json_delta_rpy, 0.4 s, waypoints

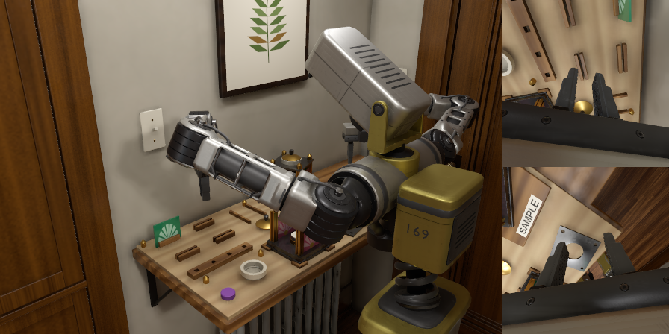R 319 -340 183, 0 0 -100, -71 -70 0, 48. L 523 132 168, 0 -1 -100, 88 -48 0, 21. Base. Camera -369 841 702, 66 -66 -37, -71 -70 -2

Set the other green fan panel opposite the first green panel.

{"right": {"position": {"x": 0.0, "y": 0.1, "z": 0.1}}, "left": {"position": {"x": 66.1, "y": 70.6, "z": -30.5}, "rotation": {"roll": 0.0, "pitch": -0.2, "yaw": 22.3}}, "base": {"forward": -0.2, "left": 0.0, "turn_left": 0.0}}
